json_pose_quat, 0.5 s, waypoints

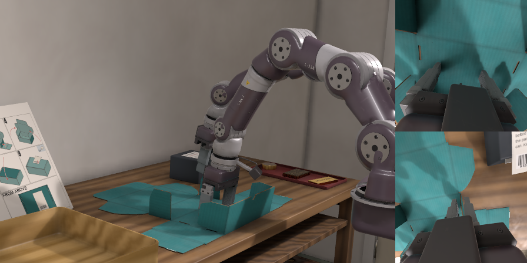R 635 -41 85, 22 0 -98, -1 -100 -1, 17. L 507 96 16, 12 0 -99, -3 -100 0, 94. Base. Camera -269 1376 503, 54 -82 -18, -83 -56 5
{"right": {"position": [0.635, -0.041, 0.085], "rotation": [0.002, -0.994, 0.006, -0.111], "gripper": 0.017}, "left": {"position": [0.507, 0.096, 0.016], "rotation": [0.001, 0.998, -0.015, 0.062], "gripper": 0.094}, "base": [0.000, 0.000, 0.000]}

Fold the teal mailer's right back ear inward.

{"right": {"position": [0.637, -0.041, 0.051], "rotation": [0.003, -0.994, 0.006, -0.111]}, "left": {"position": [0.506, 0.096, 0.008], "rotation": [0.000, 0.998, -0.015, 0.063]}}
